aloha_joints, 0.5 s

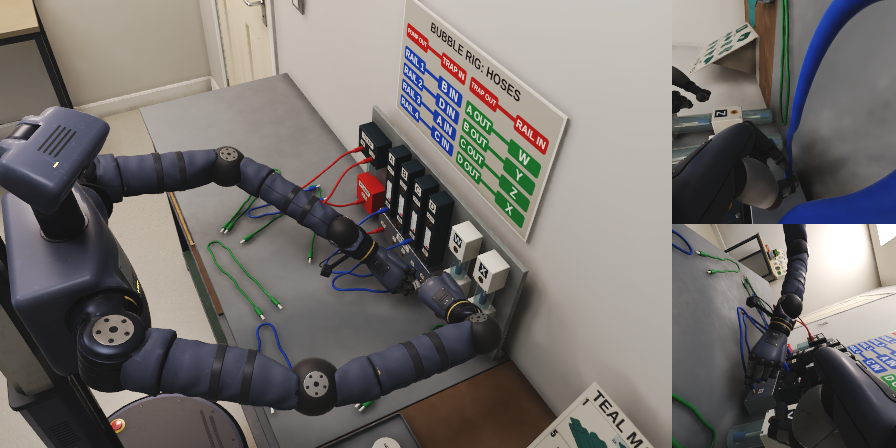R joints 76 33 -59 34 128 -87 -119, 689 -248 152, 40 45 -80, -32 88 34, 11, tips 17 29 106, 17 66 108, 7 44 74, -10 40 66, -22 39 59. L joints 80 2 -104 55 66 -18 -33, 717 -117 41, 73 0 -68, 0 100 0, 0, tips 17 -36 124, 16 -58 125, 7 -45 63, -11 -44 55, -22 -42 51. Torso joints 674. Base. Camera 170 -858 1157, 30 64 -71, 90 -43 0
[1.405, 0.034, -1.809, 0.963, 1.150, -0.313, -0.578, 0.00, 0.017, -0.036, 0.124, 0.016, -0.058, 0.125, 0.007, -0.045, 0.063, -0.011, -0.044, 0.055, -0.022, -0.042, 0.051, 1.324, 0.577, -1.028, 0.590, 2.236, -1.516, -2.076, 0.12, 0.017, 0.029, 0.106, 0.017, 0.066, 0.108, 0.007, 0.044, 0.074, -0.010, 0.040, 0.066, -0.022, 0.039, 0.059, 0.674, 0.000, 0.000, 0.000]

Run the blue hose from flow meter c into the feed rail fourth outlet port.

[1.407, 0.024, -1.814, 0.938, 1.197, -0.305, -0.621, 0.00, 0.018, -0.047, 0.120, 0.017, -0.046, 0.121, 0.007, -0.045, 0.063, -0.011, -0.044, 0.055, -0.022, -0.042, 0.051, 1.325, 0.575, -1.028, 0.585, 2.236, -1.517, -2.079, 0.12, 0.018, 0.028, 0.106, 0.018, 0.067, 0.108, 0.007, 0.044, 0.074, -0.010, 0.040, 0.066, -0.021, 0.040, 0.059, 0.674, 0.000, 0.000, 0.000]
